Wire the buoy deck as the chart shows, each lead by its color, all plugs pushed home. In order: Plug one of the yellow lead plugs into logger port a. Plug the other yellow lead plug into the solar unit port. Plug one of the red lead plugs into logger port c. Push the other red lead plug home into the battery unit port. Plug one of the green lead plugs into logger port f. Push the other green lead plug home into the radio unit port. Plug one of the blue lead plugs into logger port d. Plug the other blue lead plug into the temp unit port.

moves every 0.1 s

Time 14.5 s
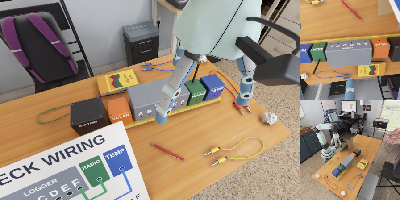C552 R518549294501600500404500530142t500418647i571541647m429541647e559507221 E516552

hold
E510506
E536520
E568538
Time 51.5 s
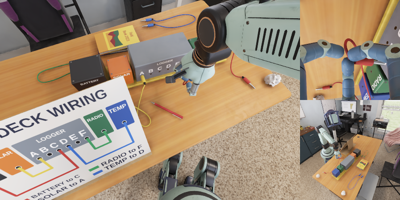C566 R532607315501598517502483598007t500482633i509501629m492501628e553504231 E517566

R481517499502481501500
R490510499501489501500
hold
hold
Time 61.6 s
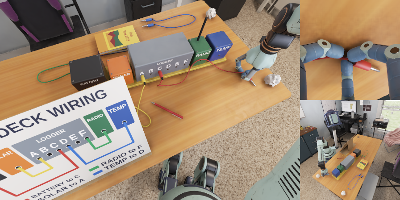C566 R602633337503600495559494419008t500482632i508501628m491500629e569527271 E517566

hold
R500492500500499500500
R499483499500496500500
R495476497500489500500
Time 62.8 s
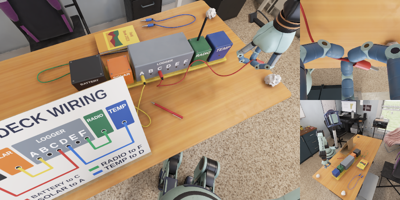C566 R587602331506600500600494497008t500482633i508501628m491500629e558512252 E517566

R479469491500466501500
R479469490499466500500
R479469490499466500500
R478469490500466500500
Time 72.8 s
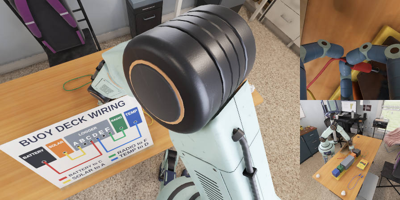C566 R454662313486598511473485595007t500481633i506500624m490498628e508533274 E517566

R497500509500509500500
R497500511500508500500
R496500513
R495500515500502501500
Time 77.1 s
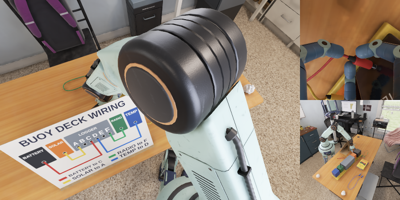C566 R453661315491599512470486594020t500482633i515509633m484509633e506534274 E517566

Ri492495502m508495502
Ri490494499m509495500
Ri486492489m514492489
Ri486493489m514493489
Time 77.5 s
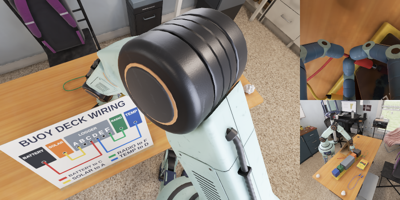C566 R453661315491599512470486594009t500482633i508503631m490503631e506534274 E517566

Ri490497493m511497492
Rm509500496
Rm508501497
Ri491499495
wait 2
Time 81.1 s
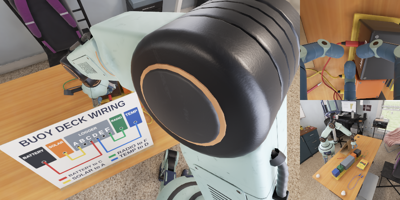C566 R446638319488599510518492598021t500482633i516509632m484509633e511527269 E517566

R477479528498533505500
R475481532499533505500
R474484535500532505500
R473485538501532505500
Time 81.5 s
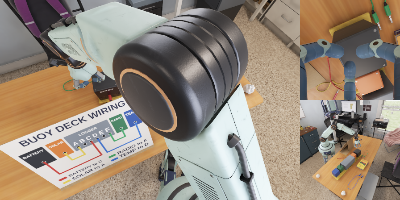C566 R435630334487598515563497578021t500482633i516509632m484509633e506533272 E517566

R472487539501532505500
R473490537501530504500
R478494531502525503500
R483498524502520502500
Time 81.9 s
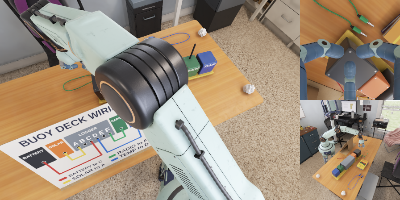C566 R425626349490597521589500545021t500482633i516509632m484509633e496546278 E517566

R491499513501511501500
R497500504501503501500
hold
R500500500
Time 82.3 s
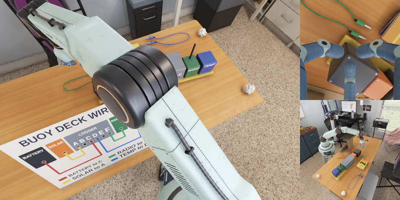C566 R424626351490597522592500540021t500482633i516509632m484509633e493551279 E517566

hold
hold
Re499498500
R500500500e499495501
Re498492501
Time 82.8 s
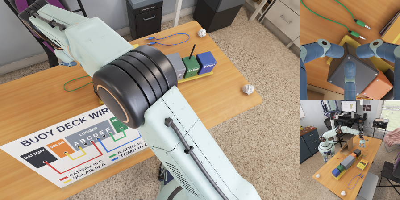C566 R424628352490597522592500540021t500482633i516509632m484509633e493552280 E517566

Re498491502
R500502500e498490502
Re498488502
Re498487503
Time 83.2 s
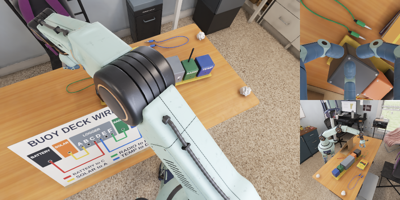C566 R424635352490597522592500540021t500482633i516509632m484509633e492554281 E517566

Re498487503
Re497487503
Re497487503
R500501500e497487503
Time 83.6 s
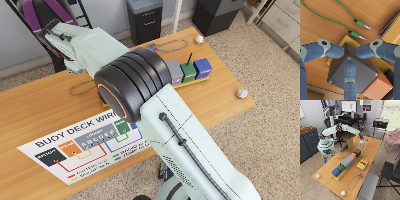C566 R424643352490597522592500540021t500482633i516509632m484509633e492556282 E517566

Re497487504
Re496486504
Re496486504
R499500500e496486504
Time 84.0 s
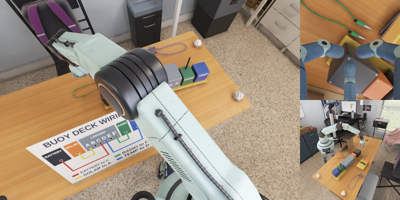C566 R424652353490597522592500540021t500482633i516509632m484509633e490559284 E517566

Re496485504
R500500500e495485505
Re497487504
hold
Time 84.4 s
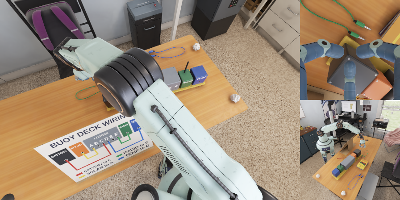C566 R424660353490597522592500540021t500482633i516509632m484509633e489561286 E517566

R500500499e499497501
Re499498501
hold
R501501501
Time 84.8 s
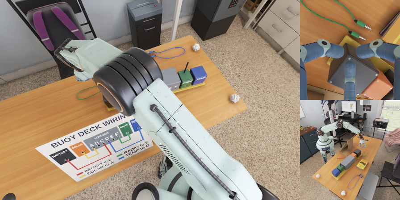C566 R424661353490597522592500540021t500482633i516509632m484509633e488561287 E517566

hold
hold
hold
R501499502500501500500
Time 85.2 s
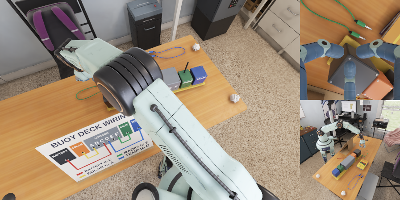C566 R424660353490597522592500540021t500482633i516509632m484509633e489561287 E517566

R502500502 B500500501
R502500502 B501500503
R503499503500501500500 B501500505
R504499505 B501499506
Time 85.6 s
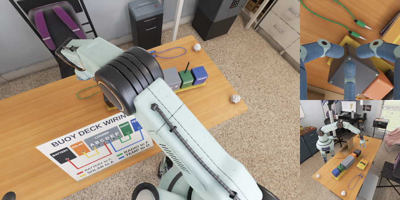C566 R425660355490597522592500538021t500482633i516509632m484509633e489561288 E517566

R505500506500501500500 B501499506
R507500506500502500500 B501500507
R507500506 B502500509
R507500507500502500500 B502499511
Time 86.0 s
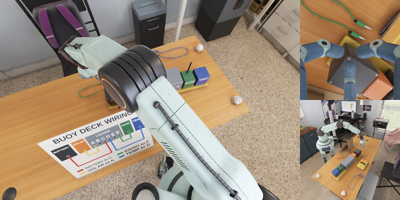C566 R428661357491597522593500536021t500482633i516509632m484509633e491561289 E517566

R509499508500502500500 B502499512
R511499509500503500500 B502499512
R511500510500503500500 B503499513
R511500510500503500500 B503499515
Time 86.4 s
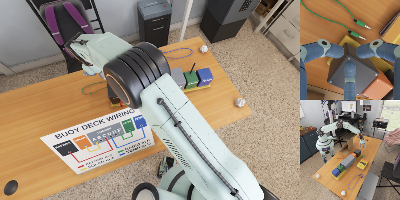C566 R433661361492597523595501532021t500482633i516509632m484509633e493561291 E517566

R512499510501503500500 B503499516
R513500511501503499500 B503499516
R514500511500503500500 B503499517
R515500512500504500500 B504499518
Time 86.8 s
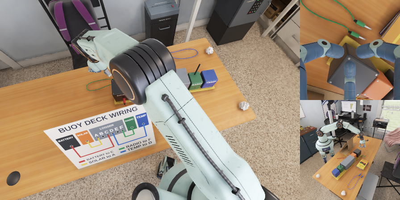C566 R439661366493597523596500528021t500482633i516509632m484509633e495561293 E517566

R516499512500504500500 B504499519
R517500513500504500500 B504499520
R517500512500504500500 B504499521
R518500512500504500500 B504498521
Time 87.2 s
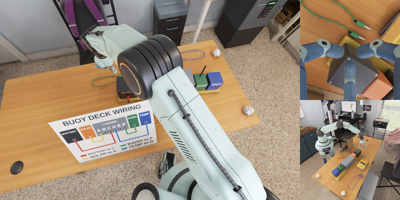C566 R446660371494597524598500521021t500482633i516509632m484509633e499561296 E517566

R519500512500504500500 B504498522
R521500513500505500500 B504499522
R521500513500505500500 B504499523
R520500512500505499500 B504498524
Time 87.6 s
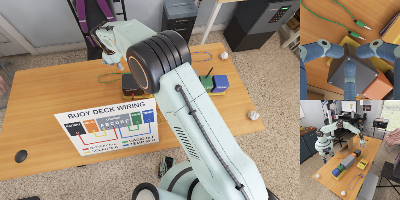C566 R455661376496597524599500514021t500482633i516509632m484509633e503560298 E517566

R521500511500505499500 B505498524
R522499512500505500500 B505498524
R523500513500505500500 B505499524
R523500511500505500500 B504499524
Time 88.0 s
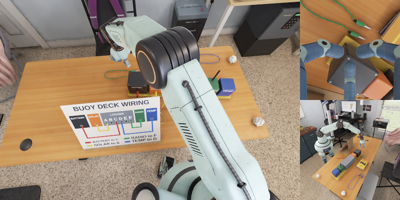C566 R465660381498597524600500507021t500482633i516509632m484509633e507560300 E517566

R523500510500505500500 B504499525
R523500510500505500500 B505498525
R524500510500505500500 B505498525
R524500510500504500500 B505498524
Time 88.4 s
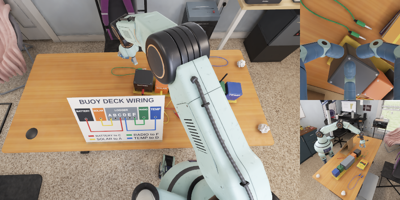C566 R475660386500597524600501499021t500482633i516509632m484509633e512559303 E517566

R524500509500505500500 B505499525
R523500508500505500500 B505499525
R523500508500505499500 B504498524
R523500507500505499500 B504498523
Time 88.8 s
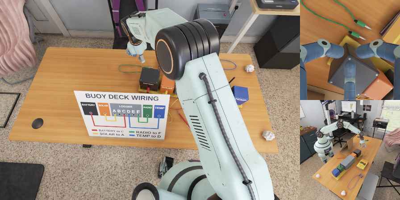C566 R486661389502597524600500492021t500482633i516509632m484509633e517558304 E517566

R524500506500505500500 B504499523
R523500506500504500500 B505499523
R522500507500504500500 B504498523
R522500506500504500500 B504498522
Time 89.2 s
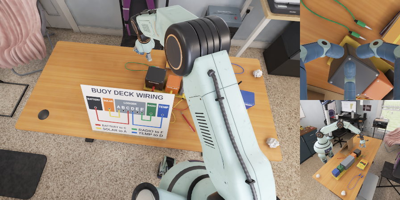C566 R496661392503597524599500485021t500482633i516509632m484509633e522557306 E517566

R522499504500504500500 B504499521
R520500504500504500500 B504499520
R519501504500504500500 B504499520
R519500503500504500500 B504499519
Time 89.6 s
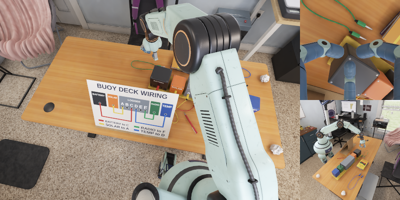C566 R505661393504597524598501479021t500482633i516509632m484509633e526556307 E517566

R518499503500504499500 B503499518
R518500503500503499500 B503499517
R516500502500503500500 B503499516
R515500502500503500500 B503499515
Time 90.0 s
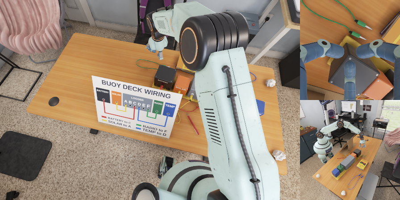C566 R512660394506597523597500475021t500482633i516509632m484509633e530556307 E517566

R515500502500503500500 B503499514
R513500501500503500500 B502499513
R512500501500503500500 B502499512
R511500501 B502499511
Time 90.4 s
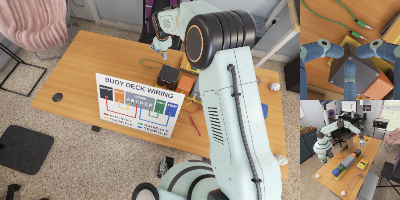C566 R518660395507597523596500470021t500482633i516509632m484509633e532555308 E517566

R510500501500502500500 B502499510
R509500501 B502499509
R507500500500501500500 B502500507
R506500500500501500500 B501500506
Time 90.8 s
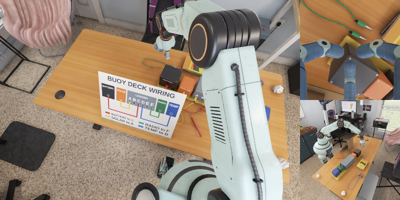C566 R522660395507597523595500469021t500482633i516509632m484509633e534555308 E517566

R505500500 B501500505
R503500500500501500500 B500500503
R502500500 B500500502
R501500500
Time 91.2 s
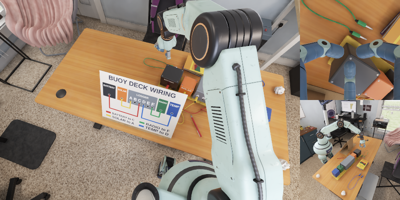C566 R523660395508597523595500468021t500482633i516509632m484509633e535555308 E517566

hold
hold
hold
R503510505499493500500
R507522511497486499500
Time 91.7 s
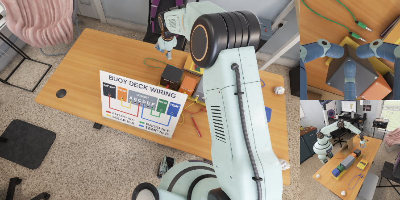C566 R524663397506597522597499474021t500482633i516509632m484509633e535556309 E517566

R509530514496484499500
R508533514496483499500
R508538514497483499500
R507541513497484498500
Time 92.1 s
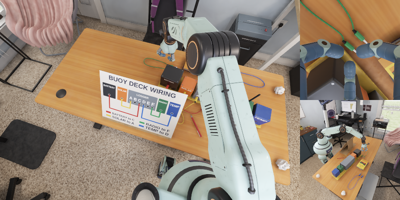C566 R528679402503598517600497499021t500482633i516509632m484509633e537573315 E517566

R507542511498486498500
R505540509499489499500
R503535506499493499500
R502532504500495499500
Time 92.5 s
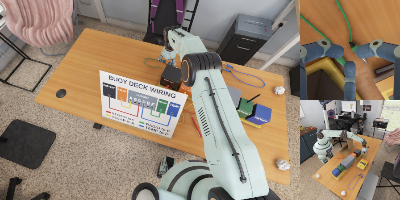C566 R530695405503599514599495514021t500482633i516509632m484509633e538594318 E517566

R501527503
R501523501500499500500
R500517500
R500512500
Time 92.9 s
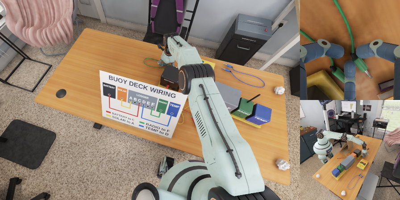C566 R530704406503599514599495516021t500482633i516509632m484509633e538607317 E517566

R500507500
hold
hold
hold
hold
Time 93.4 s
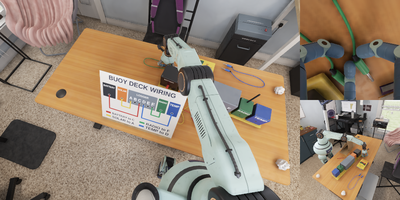C566 R530706406503599514599495516021t500482633i516509632m484509633e538610317 E517566

Ri492495502m508496502
Ri489493495m512494495
Ri486492489m514492489
Ri487493488m513492488
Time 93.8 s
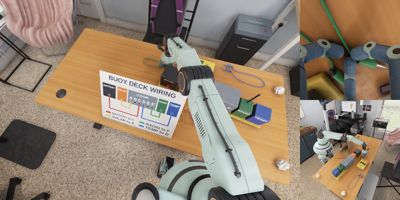C566 R530706406503599514599495516009t500482633i509503630m492504631e538609317 E517566

Ri486495488m513494488
Ri485498487m514497487
Ri484501488m515499488
hold
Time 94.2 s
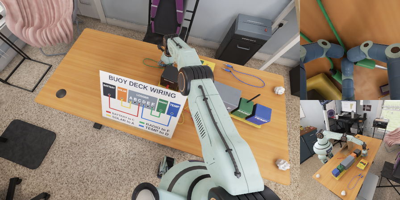C566 R530706406503599514599495516007t500482632i508500627m492500628e538609317 E517566

hold
R500492501
R500483501500498500500
R500474501500495498500
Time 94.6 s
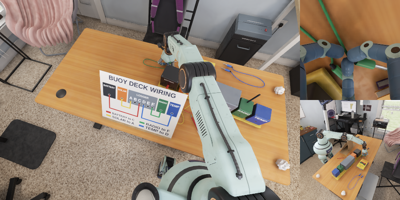C566 R530701406503599515598494518007t500482632i508500627m492501628e538605318 E517566

R499467501500492497500
R499458501500488495500
R499451502500486494500
R499448502501485494500
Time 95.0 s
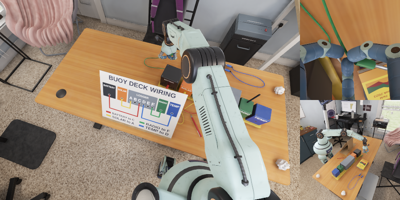C566 R530682407508598516592487536007t500482632i508500627m492501628e537588318 E517566

R499448502501484494500
R500446502501484493500
R499447502501484493500
R499446502502484494500
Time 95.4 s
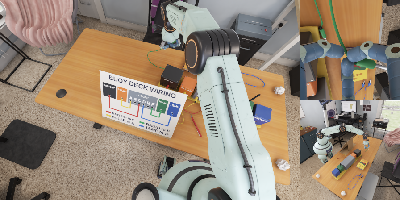C566 R530658408512597521579477557007t500482633i508500627m492501628e536571314 E517566

R499448502503484494500
R500447502503483494500
R500447502503483494500
R500447502504484495500
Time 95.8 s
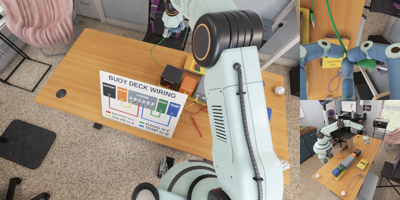C566 R529635410514594530560468573007t500482633i508500627m492501628e536556309 E517566

R499447502504484495500
R499447502504483495500
R500448503505483495500
R500446503506483496500
